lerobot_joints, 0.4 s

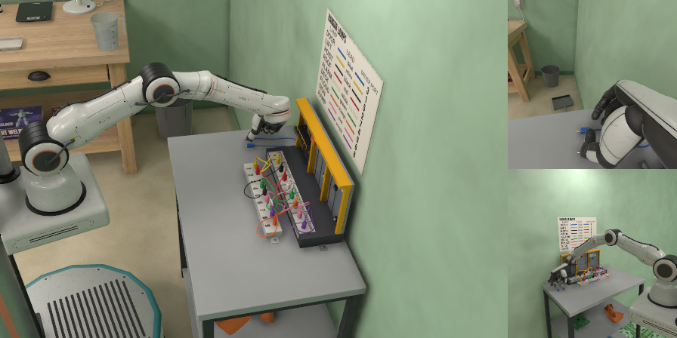R joints 3 62 58 -111 -68 134, 782 142 829, -27 29 -92, 73 68 0, 10, tips 24 44 155, 25 90 157, 8 62 105, -14 57 94, -31 55 85. Torso joints 510. Base. Camera 19 -1265 2033, 37 66 -65, 89 -45 4
{"j1.pos": 3.1, "j2.pos": 62.1, "j3.pos": 57.6, "j4.pos": -111.1, "j5.pos": -68.4, "j6.pos": 133.7, "grip.pos": 8, "thumb_x.pos": 24.4, "thumb_y.pos": 44.2, "thumb_z.pos": 155.0, "index_x.pos": 24.9, "index_y.pos": 89.6, "index_z.pos": 156.9, "middle_x.pos": 8.5, "middle_y.pos": 61.9, "middle_z.pos": 105.3, "ring_x.pos": -14.0, "ring_y.pos": 57.0, "ring_z.pos": 93.8, "little_x.pos": -30.6, "little_y.pos": 55.4, "little_z.pos": 84.6, "t1.pos": 510.1, "forward.pos": 0.0, "left.pos": 0.0, "turn_left.pos": 0.0}

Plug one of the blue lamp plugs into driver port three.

{"j1.pos": 2.0, "j2.pos": 64.4, "j3.pos": 56.7, "j4.pos": -110.7, "j5.pos": -68.1, "j6.pos": 131.8, "grip.pos": 7, "thumb_x.pos": 24.5, "thumb_y.pos": 43.8, "thumb_z.pos": 154.9, "index_x.pos": 24.8, "index_y.pos": 89.8, "index_z.pos": 156.2, "middle_x.pos": 8.3, "middle_y.pos": 62.2, "middle_z.pos": 105.6, "ring_x.pos": -14.1, "ring_y.pos": 57.1, "ring_z.pos": 93.9, "little_x.pos": -30.2, "little_y.pos": 55.2, "little_z.pos": 84.3, "t1.pos": 510.2, "forward.pos": 0.0, "left.pos": -0.1, "turn_left.pos": 0.0}
